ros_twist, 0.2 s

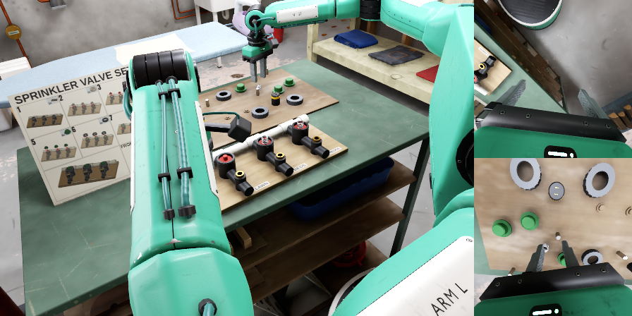R 669 -513 78, 1 1 -100, 39 92 1, 37. L 500 285 240, 0 0 -100, 0 100 0, 110. Base. Camera 255 620 629, 34 -72 -61, -93 -37 -8

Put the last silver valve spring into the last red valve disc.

right_twist: {linear: {x: 0.048, y: -0.125, z: -0.020}, angular: {x: -0.01, y: 0.02, z: -0.11}}
right_gripper: {position: 0.037}
left_twist: {linear: {x: 0.001, y: -0.002, z: 0.000}, angular: {x: 0.00, y: 0.00, z: 0.00}}
left_gripper: {position: 0.110}
cmd_vel: {linear: {x: 0.000, y: 0.000}, angular: {z: 0.00}}
